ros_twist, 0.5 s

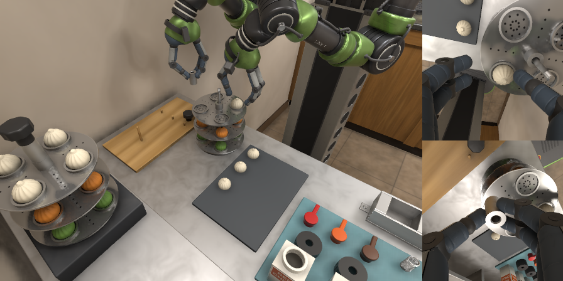R 524 -113 231, -5 11 -99, -93 36 9, 10, tips 0 -14 144, 12 13 146, -12 14 146. L 465 23 198, 0 -1 -100, 29 -96 1, 46, tips 0 32 145, 12 -31 147, -12 -31 146. Base. Camera 876 417 575, -44 -57 -70, -77 64 -3

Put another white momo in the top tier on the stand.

right_twist: {linear: {x: -0.051, y: 0.116, z: 0.007}, angular: {x: -0.01, y: 0.00, z: 0.00}}
right_gripper: {position: 0.000}
right_thumb: {thumb_x: 0.000, thumb_y: -0.003, thumb_z: 0.001}
right_index: {index_x: 0.000, index_y: 0.000, index_z: 0.000}
right_middle: {middle_x: 0.000, middle_y: 0.000, middle_z: 0.000}
left_twist: {linear: {x: 0.101, y: 0.128, z: -0.133}, angular: {x: 0.00, y: 0.00, z: 0.02}}
left_gripper: {position: 0.047}
left_thumb: {thumb_x: 0.000, thumb_y: 0.000, thumb_z: 0.000}
left_index: {index_x: 0.000, index_y: 0.000, index_z: 0.000}
left_middle: {middle_x: 0.000, middle_y: 0.000, middle_z: 0.000}
cmd_vel: {linear: {x: 0.000, y: 0.000}, angular: {z: 0.000}}
